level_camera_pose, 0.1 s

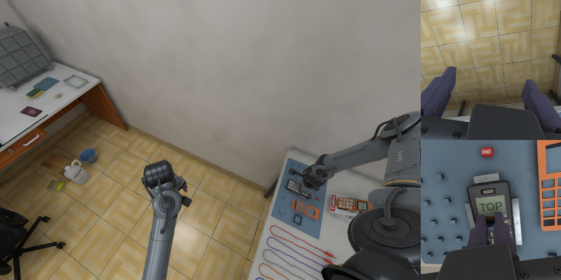R 486 896 321, 18 98 10, -44 17 -88, 12. L -141 657 201, 0 100 0, 74 0 68, 94. Base. Camera 1731, 0 82 58, 100 0 0
R621724330518598510456517412012 L465664300500600500574500568094 B500500500

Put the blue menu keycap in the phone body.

R621724330518598510456517412009
